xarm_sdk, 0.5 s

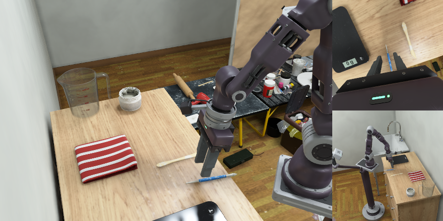R 368 86 64, 14 10 -99, 59 -81 0, 40. Camera 238 624 641, 32 -74 -59, -92 -39 -1
arm.set_servo_cartesian([368.1, 85.5, 63.7, -179.9, -9.7, 36.2])
arm.set_gripper_position(306)

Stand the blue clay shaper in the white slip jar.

arm.set_servo_cartesian([369.3, 86.6, 39.0, -179.9, -9.7, 36.2])
arm.set_gripper_position(236)
